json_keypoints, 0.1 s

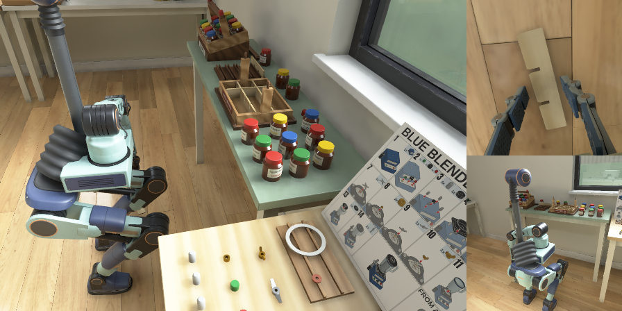R 41 388 34, -1 -1 -100, 97 25 -1, 56. Base. Camera 263 -1040 1395, 18 78 -60, 98 -19 4
{"arm": {"points": [42.0, 388.6, 153.9, 3.9, 378.4, 34.3, 77.8, 397.5, 33.5]}, "base": [0.0, 0.0, 0.000]}

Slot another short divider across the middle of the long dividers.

{"arm": {"points": [41.8, 388.1, 147.9, 3.9, 378.4, 28.2, 77.8, 397.5, 27.5]}, "base": [-0.1, -0.1, 0.000]}
